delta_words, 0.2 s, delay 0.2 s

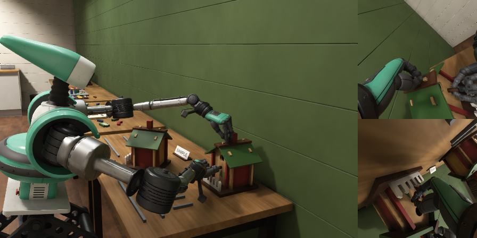R 167 489 1195, 82 1 58, -52 44 73, 0, tips 13 42 122, 22 47 123, 6 62 128, -10 43 56, -22 42 51. L 208 369 1225, 41 91 -7, -64 34 69, 0, tips 15 -47 123, 24 -51 125, 8 -53 125, -10 -43 56, -22 -42 51. Base. Camera 576, 0 23 97, 100 -2 0

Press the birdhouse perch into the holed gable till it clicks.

R right 7 away 2 tipnear 3 cw 1 tipright 2t505511496i499499499m500486494r500500500l501499500 L right 1 down 21 near 1 tipaway 1 tipleft 1 open 1t503477489i497511495m497513493r500500500l500500500
